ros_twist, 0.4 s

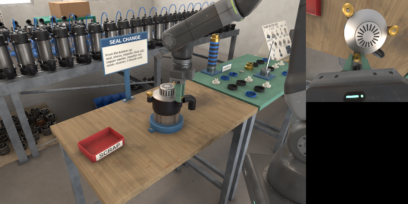R 408 -230 160, 0 0 -100, -28 -96 0, 24. Camera 400 492 534, 13 -86 -49, -99 -15 -1

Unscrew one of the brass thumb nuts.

twist: {linear: {x: 0.000, y: 0.000, z: 0.000}, angular: {x: 0.00, y: -0.01, z: 2.18}}
gripper: {position: 0.000}
